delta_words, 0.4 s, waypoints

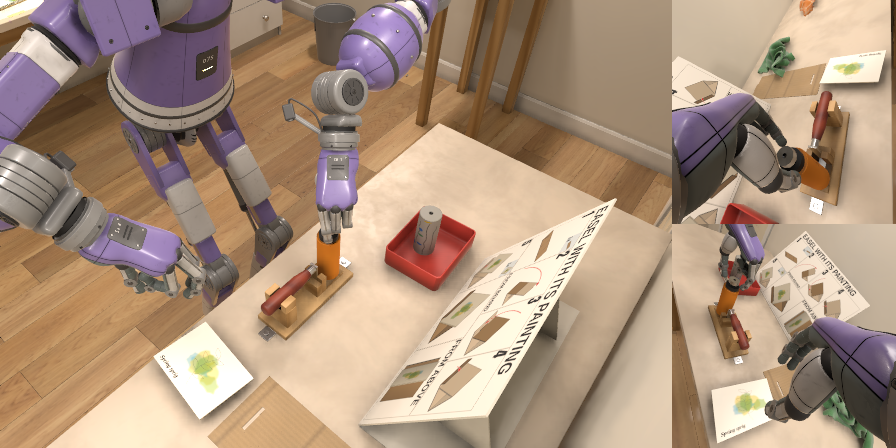R -220 581 418, 0 100 0, 100 0 1, 51, tips 15 14 124, 24 80 125, 7 80 125, -10 40 66. L 0 657 601, 0 100 1, -1 -1 100, 22, tips 15 -21 124, 15 -73 125, 6 -43 73, -10 -40 66. Base. Camera 803, 1 74 68, 100 -2 0

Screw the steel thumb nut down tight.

R down 1 tipaway 0 close 1t500500500i500501501r500500499 L up 1 near 2 ccw 47 close 1t500501500i500499500m500500501r500500499 B500500500
